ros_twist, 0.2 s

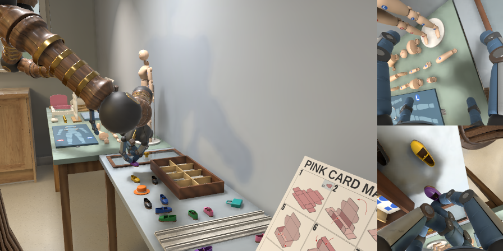R 487 84 67, -11 30 -95, -43 85 32, 0, tips 0 35 114, 11 0 175, -1 -8 139, -12 0 175. L 447 467 180, 52 35 -78, 45 -89 -10, 195, tips 0 110 179, 110 0 179, 0 -110 179, -110 0 179. Base. Camera 278 -1301 500, 30 93 -21, 95 -31 0

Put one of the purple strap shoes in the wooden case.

right_twist: {linear: {x: 0.134, y: -0.139, z: 0.062}, angular: {x: -0.36, y: 0.01, z: -0.88}}
right_gripper: {position: 0.000}
right_thumb: {thumb_x: 0.000, thumb_y: 0.000, thumb_z: 0.000}
right_index: {index_x: 0.000, index_y: 0.000, index_z: 0.000}
right_middle: {middle_x: 0.000, middle_y: 0.000, middle_z: 0.000}
right_ring: {ring_x: 0.000, ring_y: 0.000, ring_z: 0.000}
left_twist: {linear: {x: 0.000, y: 0.000, z: 0.000}, angular: {x: 0.00, y: 0.00, z: 0.00}}
left_gripper: {position: 0.195}
left_thumb: {thumb_x: 0.000, thumb_y: 0.000, thumb_z: 0.000}
left_index: {index_x: 0.000, index_y: 0.000, index_z: 0.000}
left_middle: {middle_x: 0.000, middle_y: 0.000, middle_z: 0.000}
left_ring: {ring_x: 0.000, ring_y: 0.000, ring_z: 0.000}
cmd_vel: {linear: {x: 0.000, y: 0.000}, angular: {z: 0.00}}
